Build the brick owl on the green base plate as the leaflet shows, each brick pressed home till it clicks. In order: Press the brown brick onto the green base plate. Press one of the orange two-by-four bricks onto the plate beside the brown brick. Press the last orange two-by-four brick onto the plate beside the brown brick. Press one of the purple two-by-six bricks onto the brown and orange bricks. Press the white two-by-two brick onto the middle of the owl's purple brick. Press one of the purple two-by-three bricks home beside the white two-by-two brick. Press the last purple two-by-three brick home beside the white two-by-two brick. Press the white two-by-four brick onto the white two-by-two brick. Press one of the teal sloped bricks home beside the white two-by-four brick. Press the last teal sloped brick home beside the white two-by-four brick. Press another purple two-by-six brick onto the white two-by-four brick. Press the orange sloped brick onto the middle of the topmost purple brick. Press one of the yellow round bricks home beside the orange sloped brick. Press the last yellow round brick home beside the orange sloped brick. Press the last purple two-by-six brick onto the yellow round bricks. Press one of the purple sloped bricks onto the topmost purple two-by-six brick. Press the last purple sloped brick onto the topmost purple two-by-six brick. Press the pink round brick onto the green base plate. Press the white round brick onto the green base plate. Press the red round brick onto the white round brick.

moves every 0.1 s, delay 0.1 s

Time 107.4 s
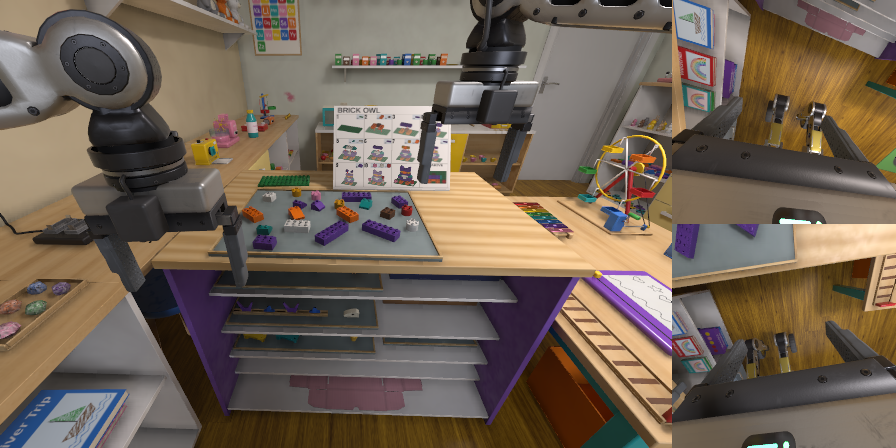C531 R551536344500600500600500506110e591494285 L460554308500600500600500506110e397511276 E496530

hold
R500498500 L500498500
R500492500e500492500 L500491500e500492500
R500483500e500483500 L500483500e500483500
R500477500e500478500 L500477500e500478500
R500474500e499477500 L500474500e501477500
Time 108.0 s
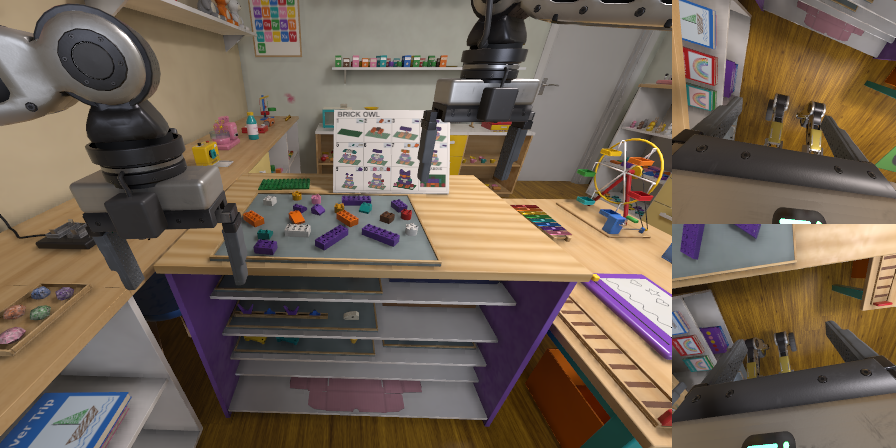C531 R551535344500600500600500506110e591495285 L460553308500600500600500506110e397512276 E496530

R500475500e499478500 L500475500e501477500
R500479500e500479500 L500480500e500479500
R500480500e500479500 L500480500e500479500
R500480500e500479500 L500480500e500479500
R500480500e500479500 L500480500e500480500
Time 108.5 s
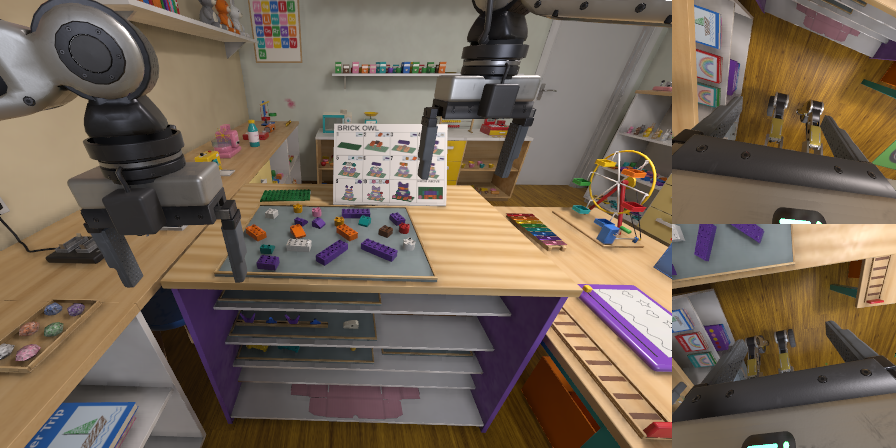C531 R551534344500600500600500506110e590495285 L460552308500600500600500506110e397512276 E496530

R500484500e501481500 L500484500e499482500
R500491500e502487500 L500491500e499487500
hold
hold
hold
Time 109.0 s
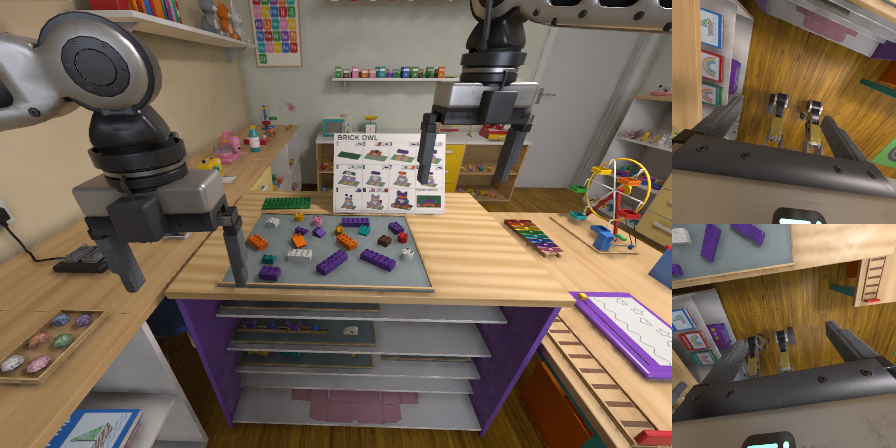C531 R551536344500600500600500506110e591494285 L460554308500600500600500506110e397511276 E496530

hold
hold
B503500503
B511500509
B522500518
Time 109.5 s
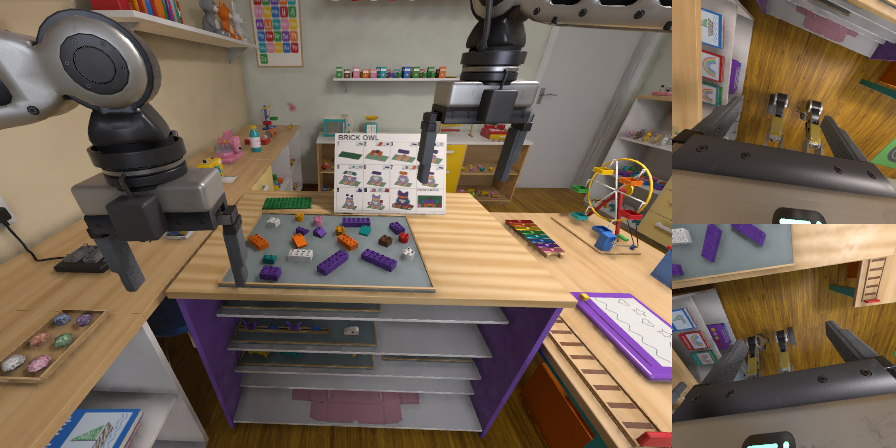C530 R551536344500600500600500506110e591494285 L460554308500600500600500506110e397511276 E496530

B534501527
R499501502 L499501501 B544502535
B551502541
B557502547
B562503551
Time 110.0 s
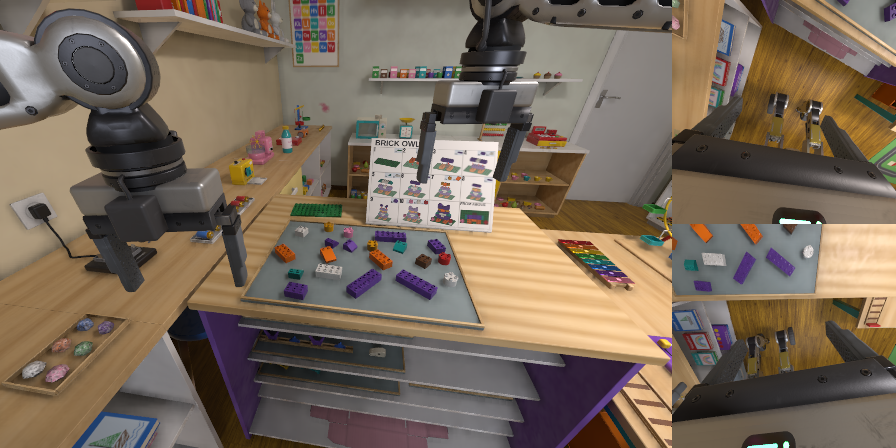C531 R551536344500600500600500506110e592494281 L460554308500600500600500506110e398511275 E496530

B565503553
B566503553
R499500500 B564503552
B560503549
B555503545
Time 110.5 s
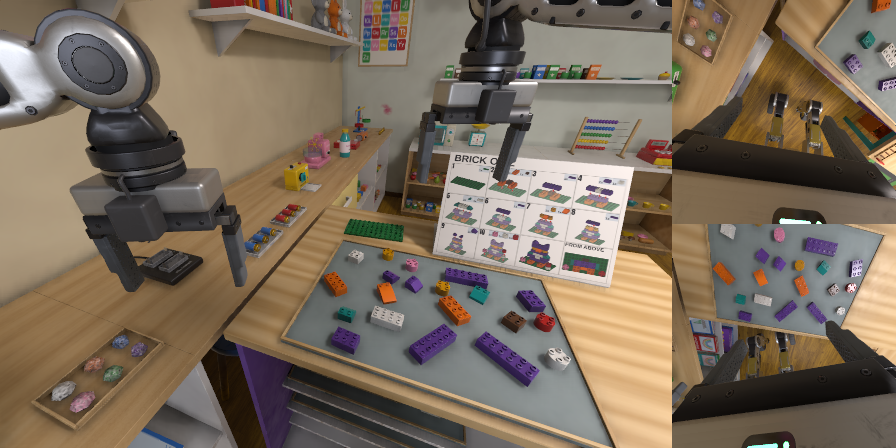C531 R551536344500600500600500506110e592494280 L460554308500600500600500506110e398511274 E496530

B549502540
R501499499 B540501533
B530501525
B520500517
R501499498 L501499499 B509500508
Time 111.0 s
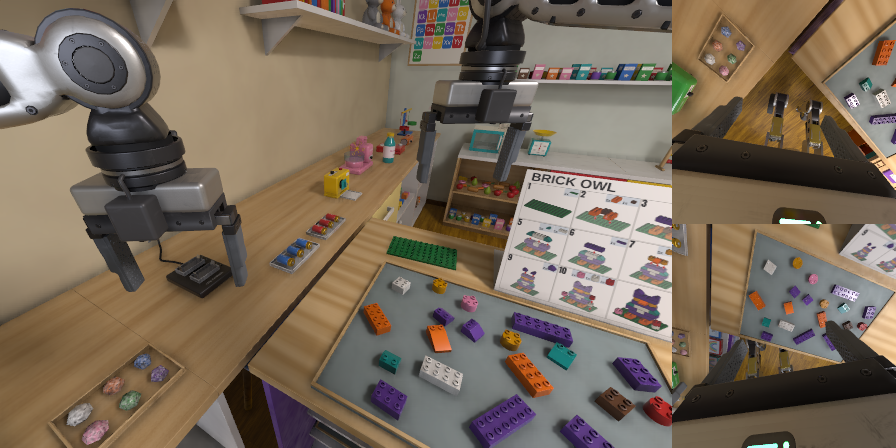C531 R551536344500600500600500506110e591494283 L460554308500600500600500506110e397511275 E496530

B502500499
B499500491
B500500485
B500500478
B501500472
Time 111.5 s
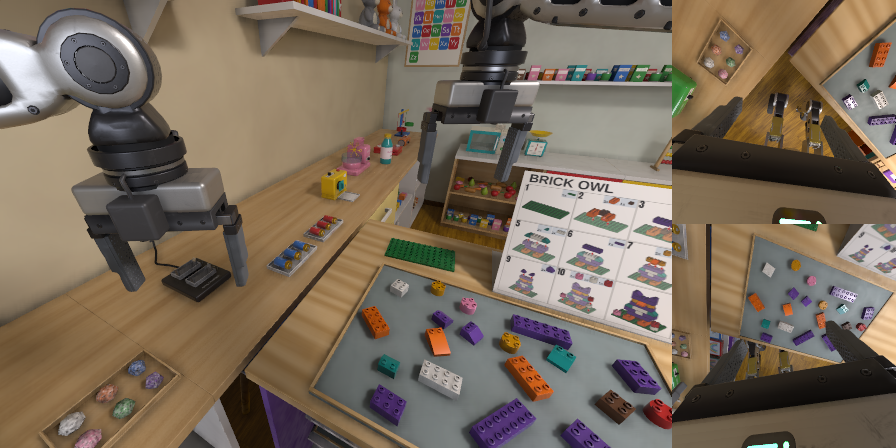C531 R551536344500600500600500506110e590494286 L461554308500600500600500506110e397511275 E496530

R501500500 B501500465
R501500500 B500500459
B500500453
L501500500 B500500448
B500500443
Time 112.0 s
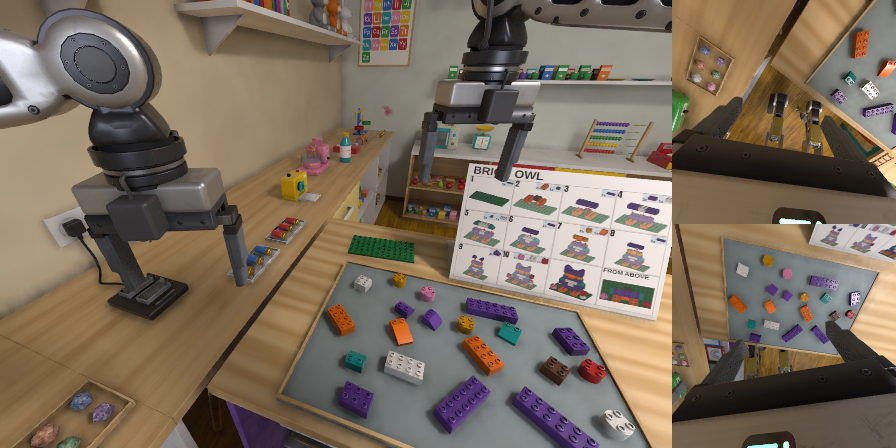C531 R551536344500600500600500506110e590494287 L461554308500600500600500506110e396511274 E496530

B500500438
R501500499 B500500434
B500500430
B500500426
B500500423
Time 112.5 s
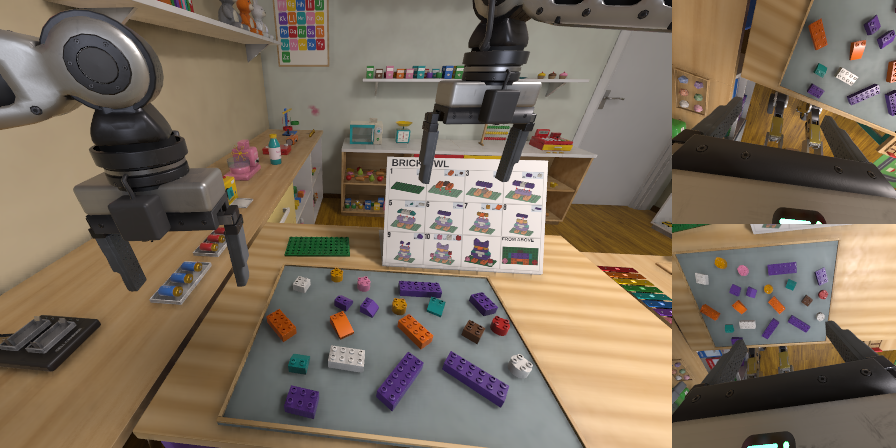C531 R551536344500600500600500506110e589494287 L461554308500600500600500506110e396511273 E496530

B500500421
B500500419
B500500417
B500500416
B500500417
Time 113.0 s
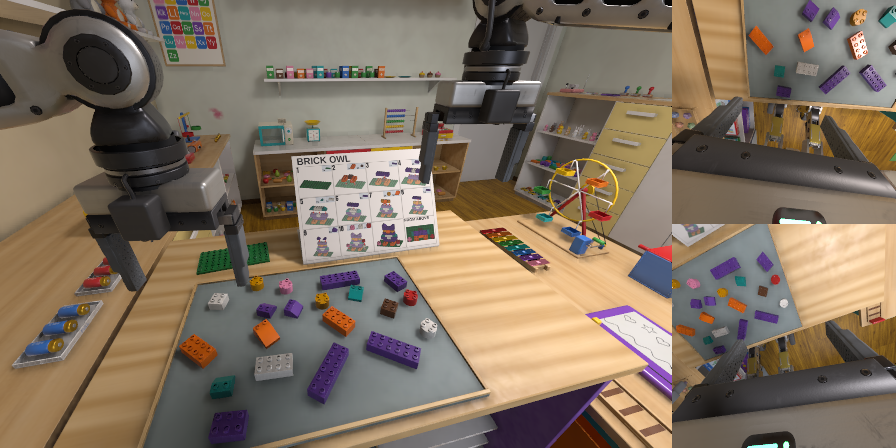C531 R551536344500600500600500506110e589494288 L461554308500600500600500506110e396511273 E496530

B500500417
R500500500 B500500418
B500500419
B500500421
B500500423
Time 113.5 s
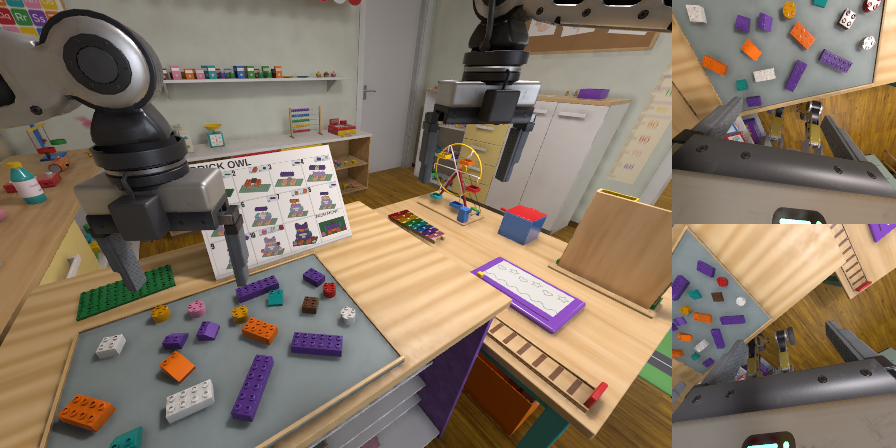C531 R552536344500600500600500506110e589494288 L461554308500600500600500506110e396511273 E496530

B500500426
B500500430
B500500434
B500500439
B500500444
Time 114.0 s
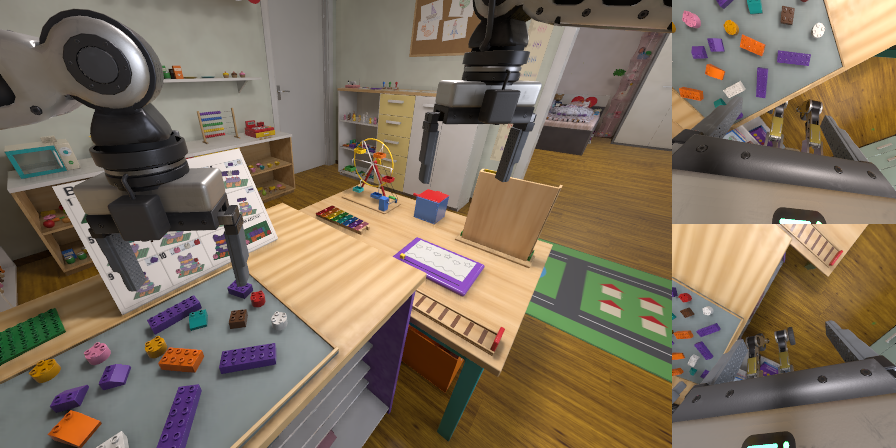C531 R551536344500600500600500506110e590494287 L461554308500600500600500506110e396511274 E496530

R499500500 B500500449
B500500454
B500500460
B500500466
B500500472
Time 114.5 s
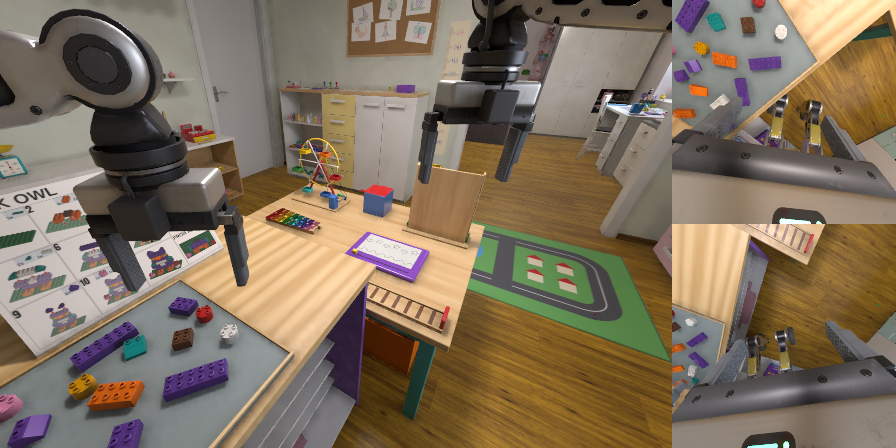C531 R551536344500600500600500506110e590494286 L461554308500600500600500506110e397511275 E496530

L499500500 B500500479
R499500501 B500500486
B500500493
R499500500
hold
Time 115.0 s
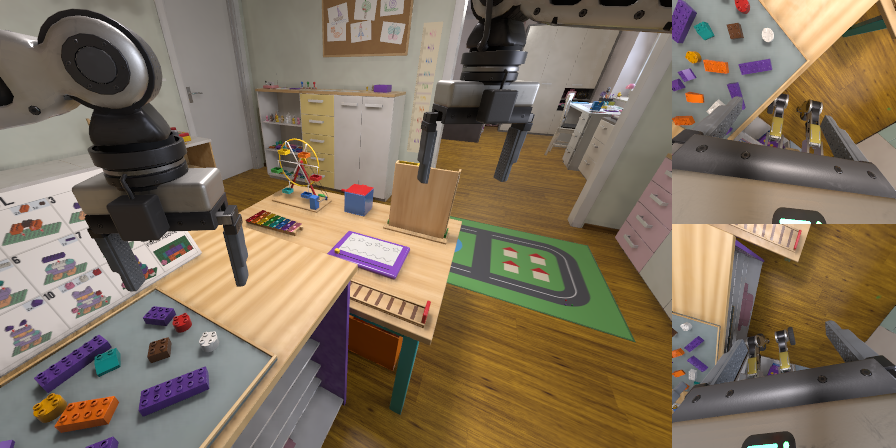C531 R551536344500600500600500506110e591494285 L461554308500600500600500506110e397511276 E496530

hold
hold
E502500
E516503
E543509
E576516
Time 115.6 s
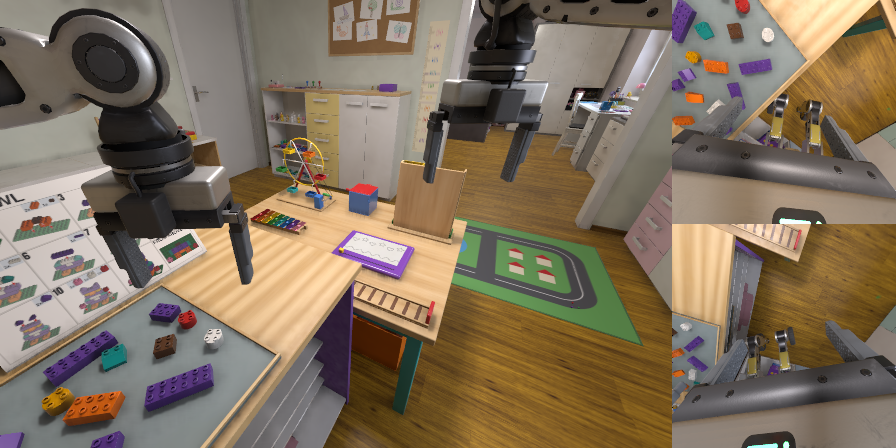C531 R555536342500600500600500502110e593494282 L463554310500600500600500502110e399511280 E498531

E608522
E631526
E642528
E641528
E627525
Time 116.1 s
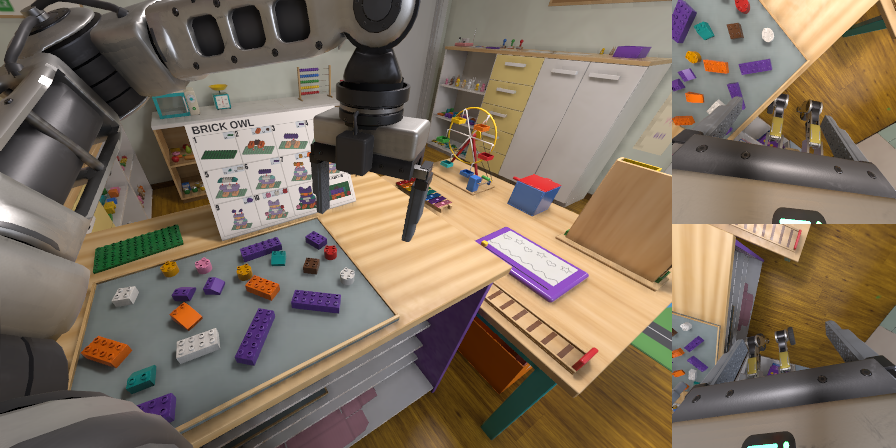C538 R613533291500600500582500443110e608491220 L520551318500600500582500443110e450508332 E534538

E601520
E567513
hold
hold
hold
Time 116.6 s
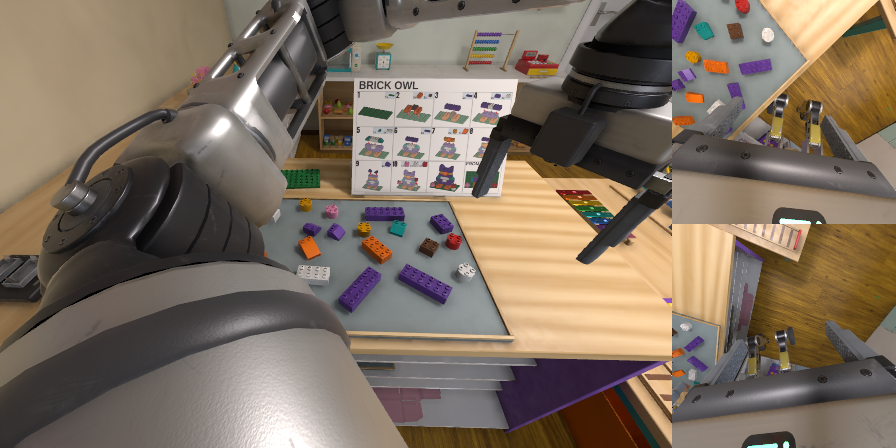C543 R629531238500600500550500413110e594489176 L557549303500600500550500413110e499506345 E560543

hold
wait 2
L499501501500500500460
L495503507500499500460
L488507515500497499460
L478514528501495498476
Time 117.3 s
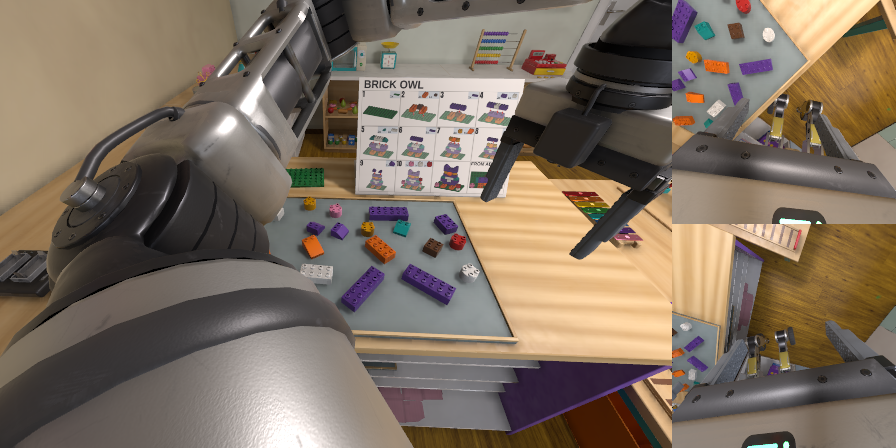C543 R629531237500600500549500413110e593489175 L557550304500600500549500413078e499507346 E560543

L470519540502492497500
L465522547503490497500
L462524549503488497500
L462524549504486496500
L462523550505485496500
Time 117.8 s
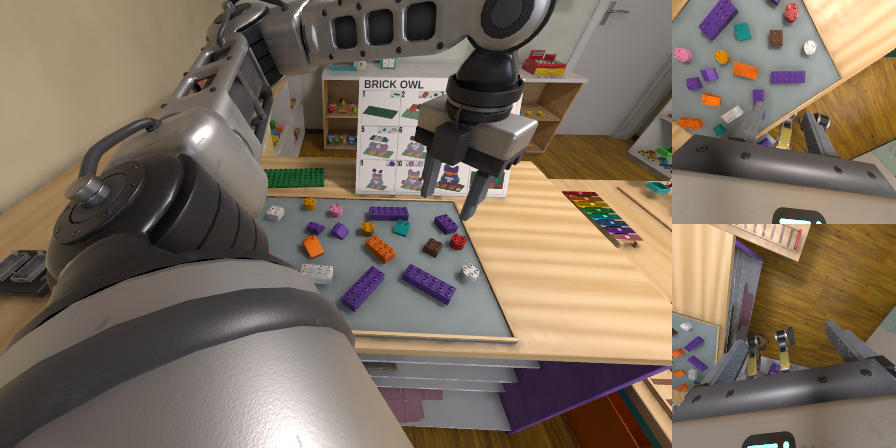C543 R629531237500600500549500413110e594489175 L541560325505600504563499422054e473519352 E560543

L462523550505484496500
L462524550505483496500
L462524551506483497500
L462523551507483497500
L462523551507483497500e467514478
